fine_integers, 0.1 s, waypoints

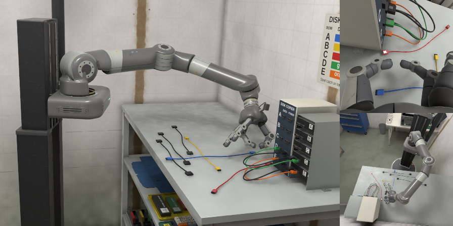R 781 -62 63, 10 -65 -76, -92 -34 17, 17, tips 0 -21 158, 30 125 157, 0 19 160, -30 125 157. Base. Camera 432 -1663 613, 0 97 -26, 100 2 5
78130,-6217,6314,21271,-13844,6304,1710,0,-2130,15781,3035,12457,15689,0,1910,16006,-3034,12470,15680,0,0,0

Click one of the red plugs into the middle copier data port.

81017,-8515,4493,21478,-10030,9488,1751,0,-2192,15779,3034,12451,15704,0,2020,16028,-3034,12463,15696,5,0,-2
